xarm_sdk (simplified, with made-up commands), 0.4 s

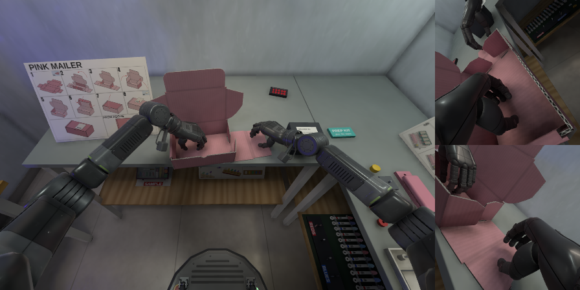R 555 -161 806, 30 32 -90, 71 55 43, 33, tips 15 25 123, 21 72 125, 4 73 125, -13 73 122, -27 75 109. L 523 98 800, 13 8 -99, -14 99 7, 35, tips 15 -21 124, 20 -70 125, 4 -72 125, -12 -72 121, -27 -75 109. Base. Head 0 50. Camera 86 -1 1378, 61 0 -79, 0 -100 0
right.set_servo_cartesian([555.3, -161.4, 806.1, 154.5, -3.6, 129.6])
right.set_gripper_position(290)
right.move_thumb(14.7, 24.7, 123.3)
right.move_index(20.7, 72.3, 125.0)
right.move_middle(4.0, 72.5, 125.0)
right.move_ring(-12.7, 72.6, 121.5)
right.move_little(-27.2, 74.5, 109.4)
left.set_servo_cartesian([523.3, 97.7, 799.5, 176.2, 8.0, -172.6])
left.set_gripper_position(306)
left.move_thumb(15.1, -21.3, 124.2)
left.move_index(20.4, -69.7, 124.7)
left.move_middle(4.2, -72.1, 125.0)
left.move_ring(-12.5, -72.5, 121.2)
left.move_little(-27.4, -74.7, 109.3)
base.move(0.0, 0.0, 0.0)
head.move(-0.1, 49.9)

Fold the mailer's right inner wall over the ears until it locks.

right.set_servo_cartesian([524.7, -164.5, 801.9, 154.7, -3.9, 124.7])
right.set_gripper_position(341)
right.move_thumb(14.7, 18.5, 125.0)
right.move_middle(4.1, 72.7, 125.0)
right.move_little(-27.3, 74.5, 109.5)
left.set_servo_cartesian([515.4, 97.9, 791.2, 176.0, 7.7, -177.5])
left.set_gripper_position(321)
left.move_thumb(15.3, -21.4, 124.2)
left.move_index(21.6, -74.4, 125.5)
left.move_middle(4.2, -71.5, 125.2)
left.move_little(-27.3, -74.4, 109.3)
head.move(-0.3, 49.9)
